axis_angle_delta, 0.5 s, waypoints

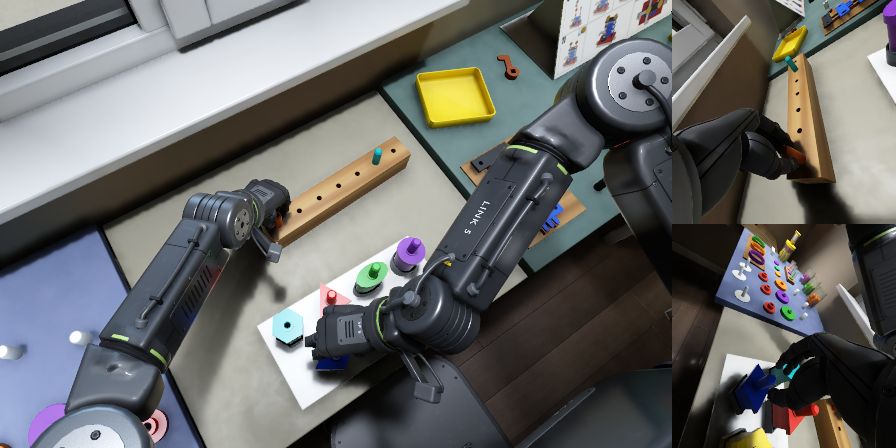R 330 114 919, -2 0 -100, 51 86 -1, 26, tips 12 20 104, 20 58 105, 5 59 105, -8 34 55, -18 33 50. L 581 79 851, 0 0 -100, -50 87 0, 8, tips 13 -28 105, 20 -51 106, 6 -48 105, -9 -35 50, -18 -34 45. Base. Camera 300 172 1535, 29 -24 -93, -54 -84 5

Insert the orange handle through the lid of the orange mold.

right position: 7.4 -7.6 2.2; rotation: -0.03 0.00 -1.00 16.8; thumb: 0.0 0.0 0.0; index: -0.1 0.1 0.1; middle: 0.0 0.0 0.0; ring: 0.0 0.0 0.0; little: 0.0 0.0 0.0
left position: 0.0 0.0 2.7; gripper: 0.0; thumb: 0.0 -0.8 -0.2; index: -0.1 0.5 -0.2; middle: 0.0 0.2 -0.1; ring: 0.0 0.0 0.0; little: 0.0 0.0 0.0
